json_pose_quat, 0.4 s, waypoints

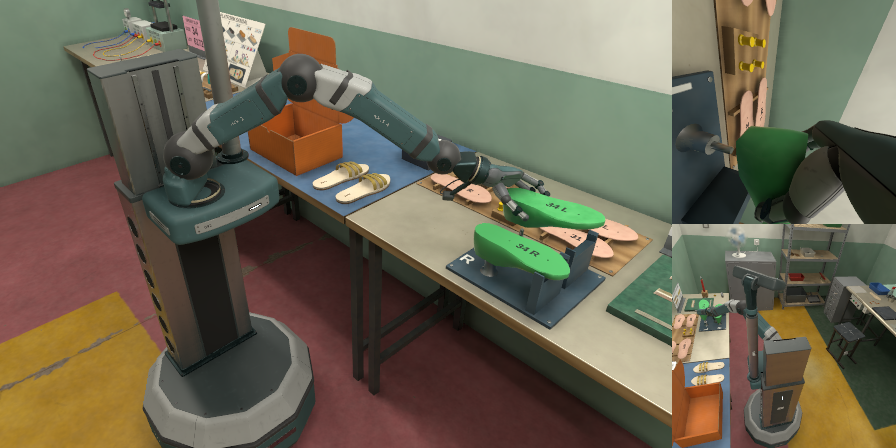R 664 532 138, 86 5 -52, 0 100 9, 55, tips 16 9 125, 24 77 125, 7 82 125. Base. Camera 1126 -413 748, -65 52 -55, 64 76 -4
{"arm": {"position": [0.664, 0.532, 0.138], "rotation": [0.491, 0.022, 0.870, 0.041], "gripper": 0.055, "thumb": [0.016, 0.009, 0.125], "index": [0.024, 0.077, 0.125], "middle": [0.007, 0.082, 0.125]}, "base": [0.000, 0.000, 0.000]}

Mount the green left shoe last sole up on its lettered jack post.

{"arm": {"position": [0.667, 0.535, 0.134], "rotation": [0.476, 0.025, 0.878, 0.034], "gripper": 0.041, "thumb": [0.016, 0.052, 0.114], "index": [0.022, 0.056, 0.121], "middle": [0.006, 0.062, 0.120]}}
